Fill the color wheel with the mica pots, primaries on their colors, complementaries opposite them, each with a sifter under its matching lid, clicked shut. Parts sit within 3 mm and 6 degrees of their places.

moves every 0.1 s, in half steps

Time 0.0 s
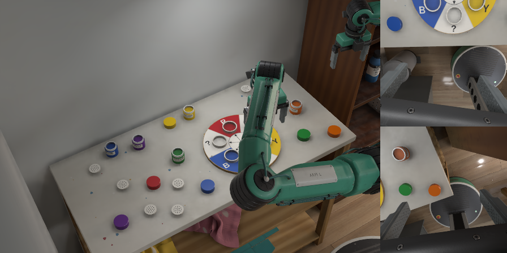C547 R628801602501600500595499532110e721756604 L546797524500600500595500531110e528756434

R504498498 L503498497
hold
L501500498
R501498498 L497502500501498498500
L494506501504496495500
L493510499505494494500
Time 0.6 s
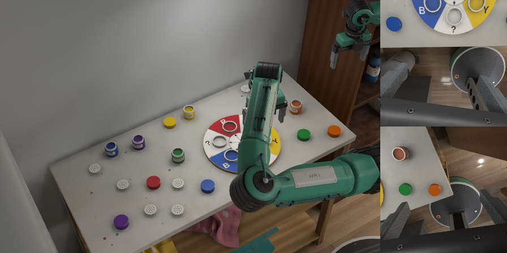C547 R628801602501600500595499532110e721756604 L545798525502600501595498532110e528758434

L492512501505492491500
L491514505505492491500e489536501
L490520510506492489500e486544504
L490524512506492487500e485550509
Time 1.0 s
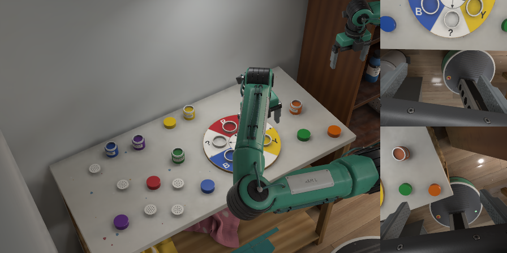C547 R628801602501600500595499532110e721756604 L543802526509599505592489537110e526766433

L492526516506492487500e483558514
L495530522506492487500e482560522
L499532530504494485500e480562528
L504532537504496485500e478564539
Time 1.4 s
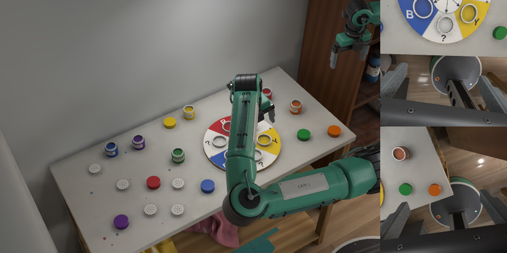C547 R628801602501600500595499532110e721756604 L541808532520598509588478542110e522778437

L507534542504498485500e480564546
L513532550503498487500e481564552
Re496498499 L520530555502500488500e482556563
L526528560500502490500e483542571
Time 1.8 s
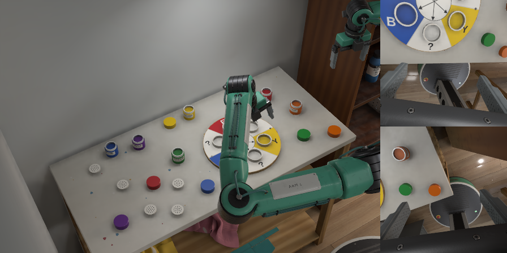C547 R628801602501600500595499532110e721756604 L543816542530595511585468542110e519790447

L533522571501506493500e484536585
L537518574498506496500e488528591
L538514570498506499500e491512586
L541510567499508502500e496504587
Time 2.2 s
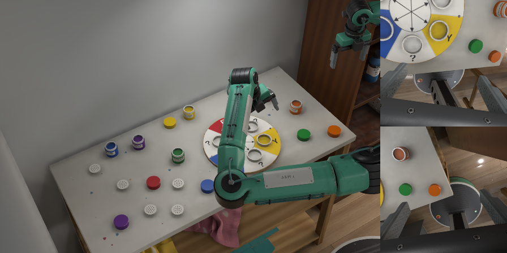C547 R628801602501600500595499532110e721756604 L551820558534594508585466539110e516795465

L542502565498508506500e499494592
L542498563496508507500e501482584
L540496559497506510500e506474585
L535492555497506513500e508466579
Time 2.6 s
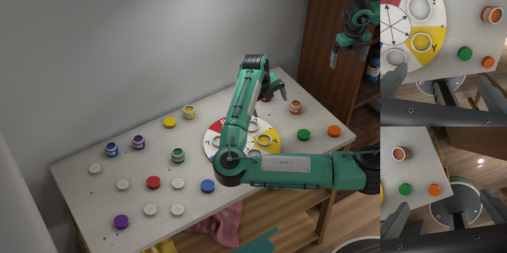C547 R628801602501600500595499532110e721756604 L559821571529596504589472535110e517792483

Re497502500 L533488551496506515500e512460574
L529486544497504516500e515458570
L524484540499504517500e516456560
L521484535499504517500e517456552
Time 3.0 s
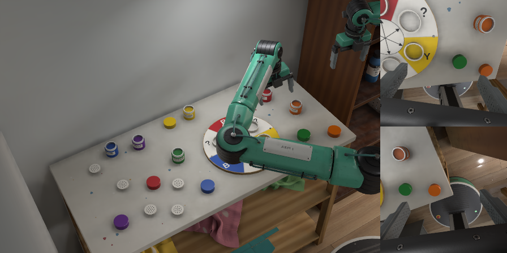C547 R628801602501600499595499532110e721756604 L565818582517599500593484532110e520783497

L517482530499502517500e516460544
L511484524499500514500e515464535
L509484520500500513500e516464531
L507486516501500511500e514468524
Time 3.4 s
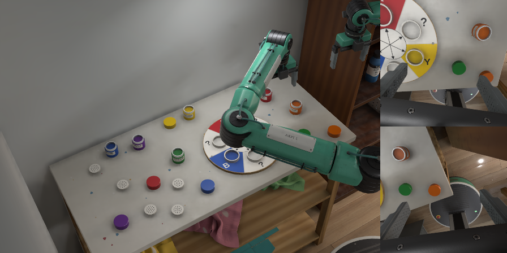C547 R628801602501600500595499532110e721756604 L567815587506600499595495531110e523774504

L505488512501500508500e512474520
L504490508499500507500
hold
L503496500
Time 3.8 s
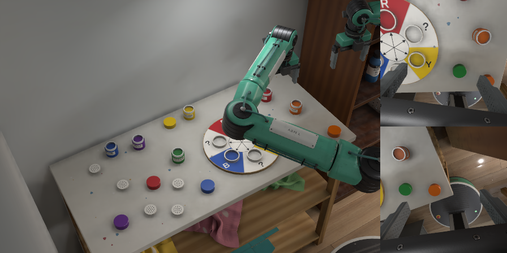C547 R628801602501600500595499532110e721756604 L568814590501600499595500531110e525770507

hold
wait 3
L504498498
L505496497
hold
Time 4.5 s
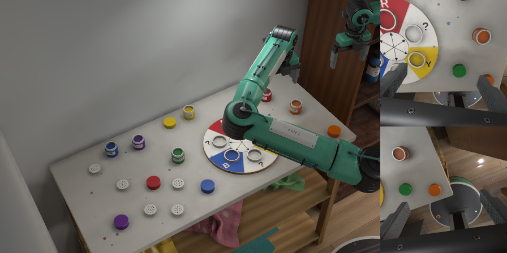C547 R628801602501600500595499532110e721756604 L568814589501600499595500531110e525770507

hold
hold
B500502500
B501509501
B502520502
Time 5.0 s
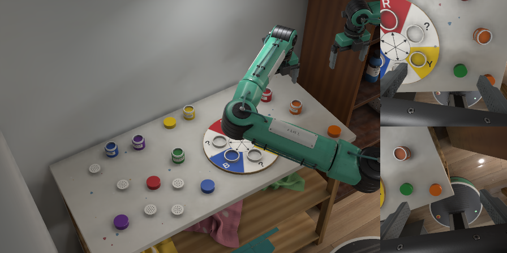C547 R626801602500600499595500532110e720756603 L566813589500600499595500531110e523770507

B503532504
B503542505
B504550506
B505557506
